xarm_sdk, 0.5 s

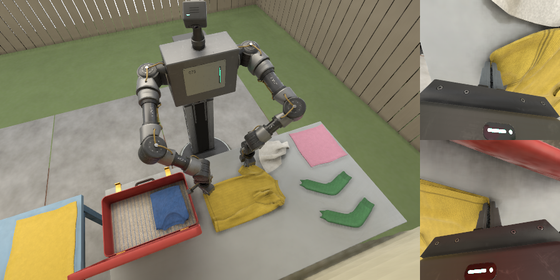R 519 -152 14, 1 0 -100, -87 -50 -1, 4. L 439 136 14, 1 1 -100, 100 0 1, 2. Base. Camera 948 -234 1146, -55 16 -82, 32 95 -3
right.set_servo_cartesian([519.1, -152.4, 14.2, -179.5, 0.0, -60.0])
right.set_gripper_position(29)
left.set_servo_cartesian([439.4, 136.5, 14.2, 179.7, -0.3, 90.2])
left.set_gripper_position(19)
base.move(0.0, 0.0, 0.0)

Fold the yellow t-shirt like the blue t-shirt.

right.set_servo_cartesian([522.1, -153.4, 20.4, -180.3, -0.1, -60.5])
right.set_gripper_position(49)
left.set_servo_cartesian([445.9, 137.3, 30.7, 180.3, 0.1, 90.2])
left.set_gripper_position(0)
base.move(0.1, 0.0, 0.0)
